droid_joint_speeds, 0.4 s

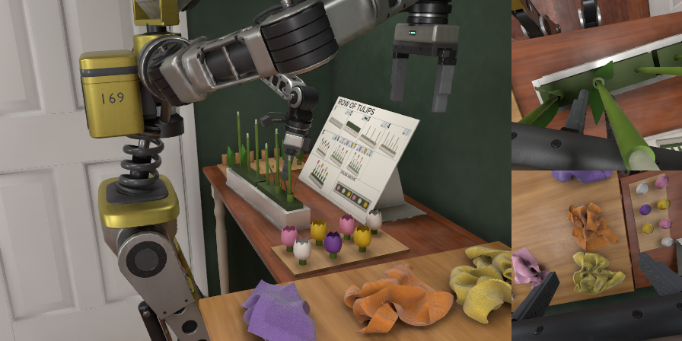R joints 120 65 -100 87 -77 112 -157, 418 -400 393, -8 0 -100, 0 100 0, 110. L joints 86 24 -107 101 -86 81 -127, 354 79 124, -22 10 -97, 40 92 0, 23. Torso joints 449. Base. Camera -81 -1122 546, 27 91 -31, 96 -29 -4

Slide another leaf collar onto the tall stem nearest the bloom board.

[0.00, 0.00, 0.00, 0.00, 0.00, 0.00, 0.00, 0.00, 0.00, 0.00, 0.00, -0.01, 0.00, 0.00, 0.00, 0.69, 0.000, 0.000, 0.000, 0.000]
